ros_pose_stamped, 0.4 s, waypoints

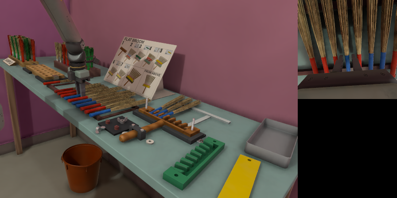R 333 451 28, 7 5 -100, 61 -79 0, 25. Camera 513 -521 373, 13 93 -34, 99 -11 8
pose: {position: {x: 0.3332, y: 0.4508, z: 0.0275}, orientation: {x: -0.945, y: -0.324, z: -0.042, w: 0.013}}
gripper: {position: 0.0254}

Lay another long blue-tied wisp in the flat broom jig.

pose: {position: {x: 0.3333, y: 0.4506, z: 0.0277}, orientation: {x: -0.945, y: -0.324, z: -0.042, w: 0.013}}
gripper: {position: 0.0004}
